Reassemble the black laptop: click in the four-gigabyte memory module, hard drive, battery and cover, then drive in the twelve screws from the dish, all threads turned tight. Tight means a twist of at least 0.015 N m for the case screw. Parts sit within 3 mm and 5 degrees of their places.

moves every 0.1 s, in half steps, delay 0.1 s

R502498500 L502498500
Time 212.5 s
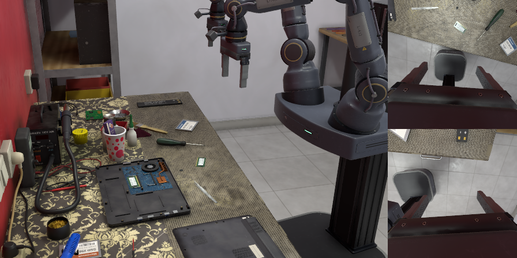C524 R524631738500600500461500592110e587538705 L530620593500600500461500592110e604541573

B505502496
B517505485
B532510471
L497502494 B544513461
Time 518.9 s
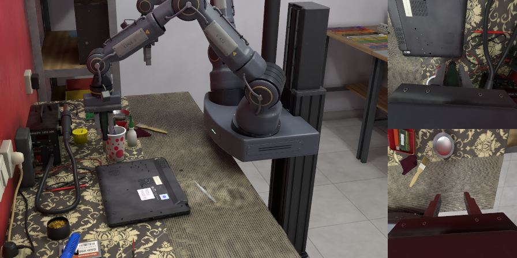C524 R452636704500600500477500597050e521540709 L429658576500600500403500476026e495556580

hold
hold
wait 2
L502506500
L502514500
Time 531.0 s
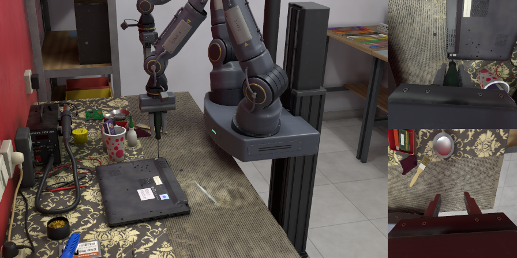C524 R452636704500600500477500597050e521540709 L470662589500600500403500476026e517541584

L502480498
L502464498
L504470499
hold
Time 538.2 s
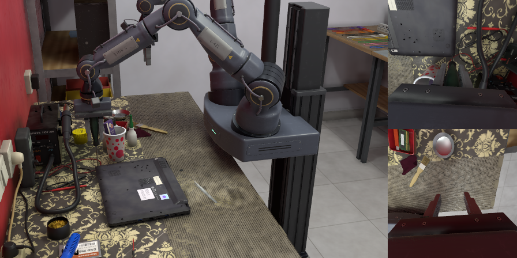C524 R452636704500600500477500597050e521540709 L421663576500600500403500476026e488563581

L502496500
L504496499
hold
hold
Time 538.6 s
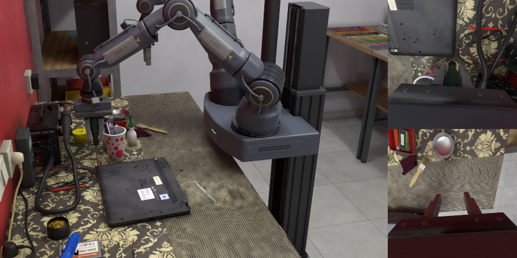C524 R452637704500600500477500597050e521540709 L421662576500600500403500476026e489563581

L502502500
hold
hold
hold
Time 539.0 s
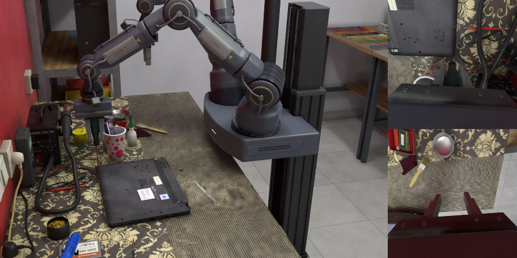C524 R452636704500600500477500597050e521540709 L421663576500600500403500476026e488563581

L502498498
L502496498
hold
hold
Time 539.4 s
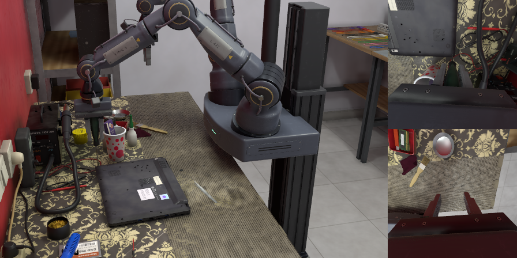C524 R452637704500600500477500597050e521540709 L421662576500600500403500476026e488563581

hold
L502502500
hold
hold
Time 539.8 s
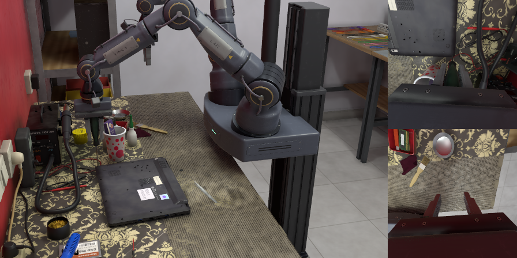C524 R452636704500600500477500597050e521540709 L421663576500600500403500476026e488563581

hold
hold
L502482498
L502466498
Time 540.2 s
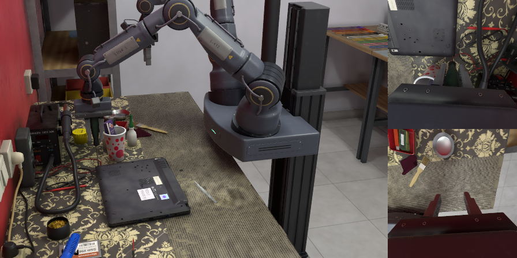C524 R452637704500600500477500597050e521540709 L421662576500600500403500476026e489563581

L502470500
hold
hold
hold
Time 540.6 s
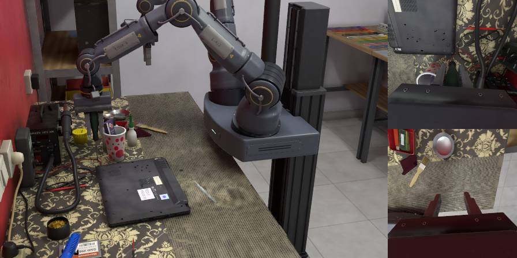C524 R452636704500600500477500597050e521540709 L421658576500600500403500476026e490561581

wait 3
L504506499
L504514499
L502516500
L502512500
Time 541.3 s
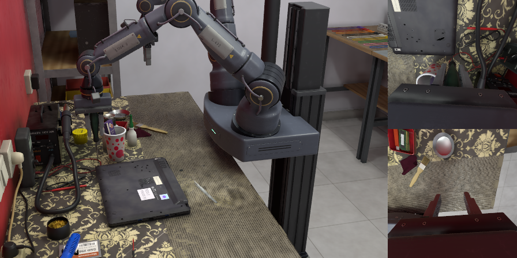C524 R452636704500600500477500597050e521540709 L421660576500600500403500476026e489562581

L502506498
L502502498
hold
hold
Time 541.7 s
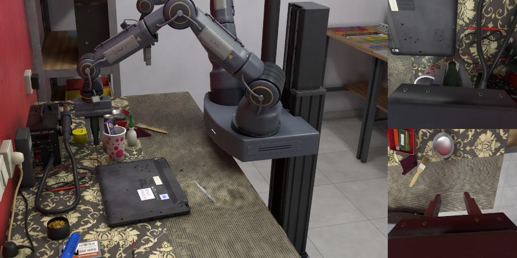C524 R452636704500600500477500597050e521540709 L421662576500600500403500476026e489563581

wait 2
L502500500
L502502500
hold
L504502499
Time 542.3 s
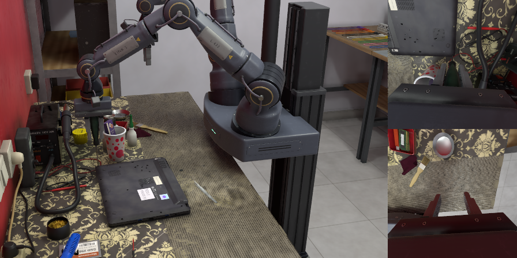C524 R452637704500600500477500597050e521540709 L421662576500600500403500476026e489563581

L504502499
hold
L502500498
hold
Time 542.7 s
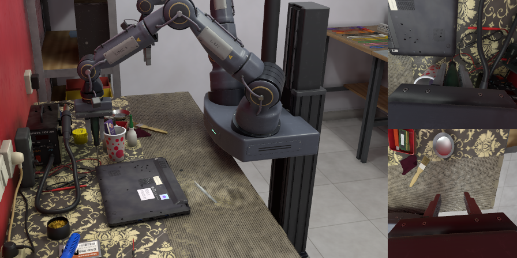C524 R452636704500600500477500597050e521540709 L421663576500600500403500476026e489563581

hold
hold
L502498500
L502496500
hold
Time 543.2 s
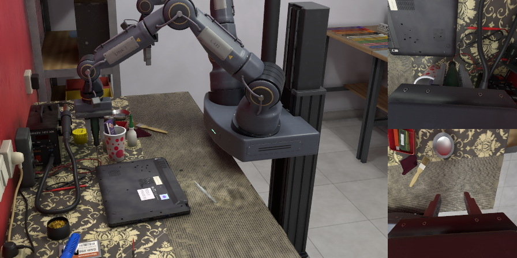C524 R452637704500600500477500597050e521540709 L421662576500600500403500476026e488563581

L502496498
L502500498
L500502498
hold
L502500500
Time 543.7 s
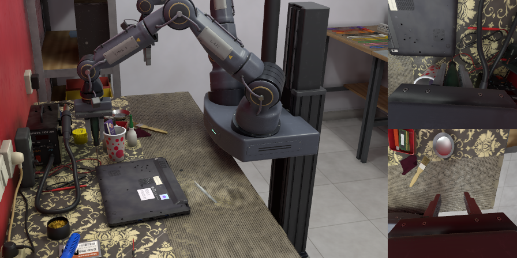C524 R452636704500600500477500597050e521540709 L421663576500600500403500476026e488563581

hold
hold
hold
L502500500
L502502500
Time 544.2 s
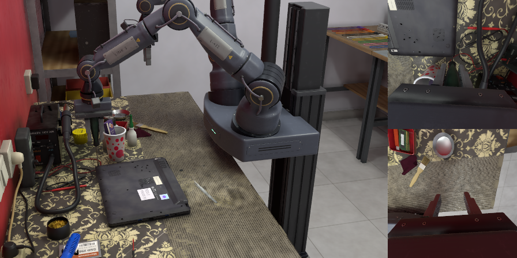C524 R452636704500600500477500597050e521540709 L421663576500600500403500476026e488563581

hold
hold
hold
hold
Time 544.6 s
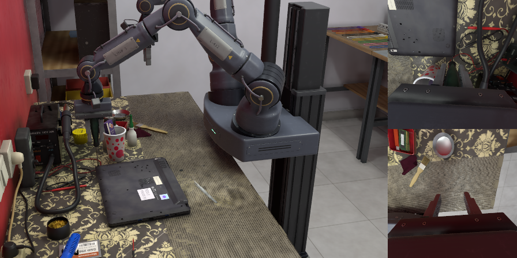C524 R452636704500600500477500597050e521540709 L421663576500600500403500476026e488564581

hold
L502478498
L504460497
L504468499
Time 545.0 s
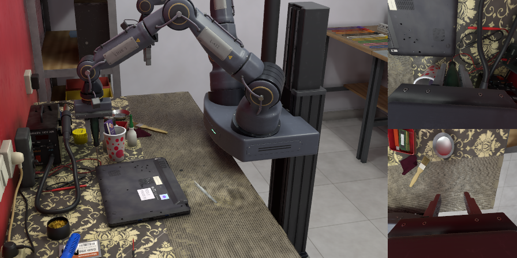C524 R452637704500600500477500597050e521540709 L421660576500600500403500476026e490562581

hold
L502498500
hold
L508498497
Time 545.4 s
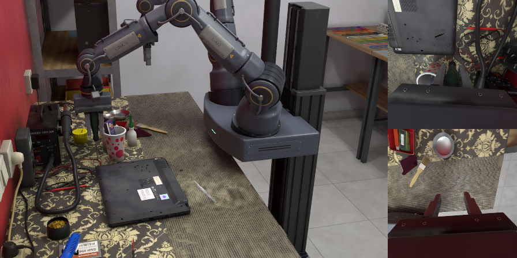C524 R452637704500600500477500597050e521540709 L421658576500600500403500476026e490561581

L537498494
L571496488
L593494487
L601496483
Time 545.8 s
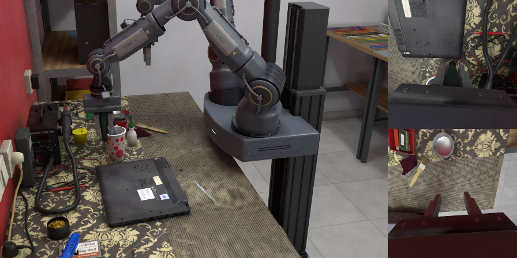C524 R452636704500600500477500597050e521540709 L434658574499600500403499476026e498553579

L589496485
L571496488
L539498493
L516498497
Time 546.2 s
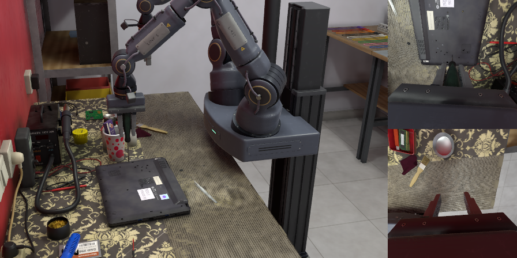C524 R452636704500600500477500597050e521540709 L449657572500600500403500476026e507546577

hold
hold
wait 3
L502480500
L502458500
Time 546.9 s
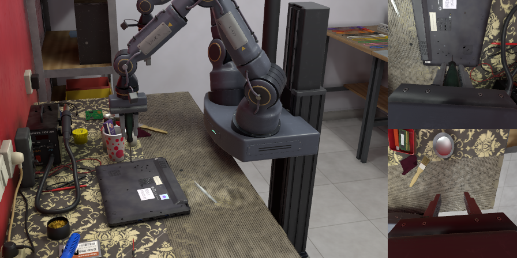C524 R452636704500600500477500597050e521540709 L449657572500600500403500476026e507546577

L505434495
L509418490
L517406483500506500500
L528408471500514500500
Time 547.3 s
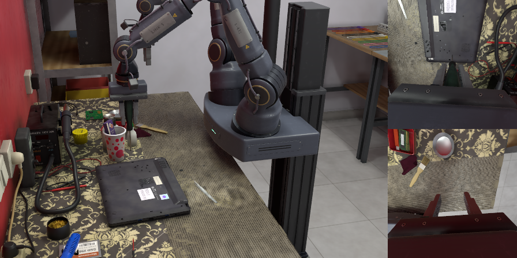C524 R452636704500600500477500597050e521540709 L450642571500600500403500477026e518540574

L548442447500530498500
L567476426500544498500
L574496419500550500500
L575498417500554500500
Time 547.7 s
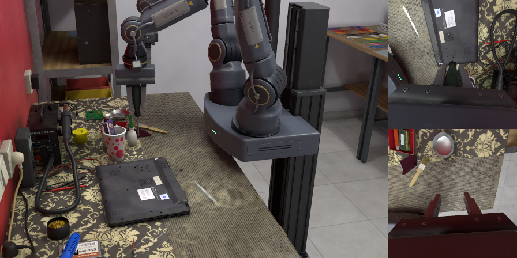C524 R452637704500600500477500597050e521540709 L461631559500600500400500502026e532537563

L575500417498554500500
L575500417498554498500
L574498419500552498500
L574498419500552500500
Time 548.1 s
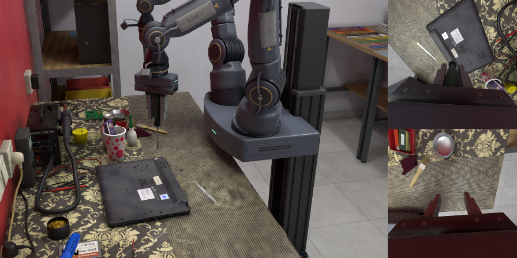C524 R452636704500600500477500597050e521540709 L477631540500600500409500541026e546537554

L576498419500554500500
L576500419500554498500
L573500417500554498500
L573498417498552500500
